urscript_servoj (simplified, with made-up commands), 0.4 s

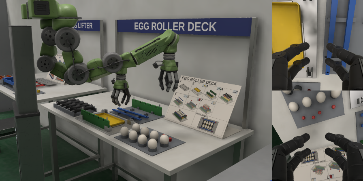R joints 17 14 81 23 107 163 0, 555 -339 1111, 0 0 -100, 0 100 0, 30, tips 18 -23 146, 18 23 147, -18 23 147, -18 -23 147. L joints -26 -15 65 63 118 150 -22, 440 24 954, -2 0 -100, 97 25 -2, 34, tips 18 25 146, 18 -25 146, -18 -25 147, -18 25 147. Torso joints 780. Base. Camera -218 -1555 1434, 42 88 -23, 90 -43 0
right: servoj([0.2894, 0.2524, 1.4060, 0.3990, 1.8683, 2.8386, 0.0080])
right: rq_move(193)
right: set_thumb([0.018, -0.023, 0.146])
right: set_index([0.018, 0.023, 0.147])
right: set_middle([-0.018, 0.023, 0.147])
right: set_ring([-0.018, -0.023, 0.147])
left: servoj([-0.4457, -0.2681, 1.1323, 1.1021, 2.0635, 2.6250, -0.3814])
left: rq_move(187)
left: set_thumb([0.018, 0.025, 0.146])
left: set_index([0.018, -0.025, 0.146])
left: set_middle([-0.018, -0.025, 0.147])
left: set_ring([-0.018, 0.025, 0.147])
set_torso([0.780])
set_base([0.000, 0.000, 0.0000])

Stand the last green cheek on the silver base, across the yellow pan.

right: servoj([0.2898, 0.2521, 1.4079, 0.3964, 1.8677, 2.8397, 0.0067])
right: rq_move(192)
right: set_index([0.018, 0.024, 0.147])
right: set_middle([-0.018, 0.024, 0.147])
right: set_ring([-0.018, -0.024, 0.147])
left: servoj([-0.3085, 0.1259, 0.8810, 0.8929, 2.1909, 2.4532, -0.3851])
left: rq_move(185)
left: set_thumb([0.018, 0.025, 0.147])
left: set_index([0.018, -0.026, 0.146])
